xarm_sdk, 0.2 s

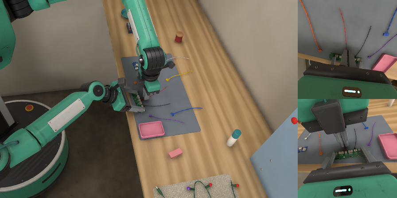R 613 292 16, 52 66 -54, 78 -62 0, 85. L 632 326 24, -1 -1 -100, 79 -61 0, 4. Camera 921 -278 870, -25 56 -79, 84 53 10
right.set_servo_cartesian([612.9, 292.3, 16.0, -180.0, -57.6, 51.6])
right.set_gripper_position(655)
left.set_servo_cartesian([631.7, 326.3, 23.9, -179.9, 1.1, 52.5])
left.set_gripper_position(27)

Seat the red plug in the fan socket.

right.set_servo_cartesian([613.9, 291.9, 6.9, -179.7, -56.6, 51.3])
left.set_servo_cartesian([632.2, 326.5, 23.3, -179.9, 1.1, 52.5])
left.set_gripper_position(0)
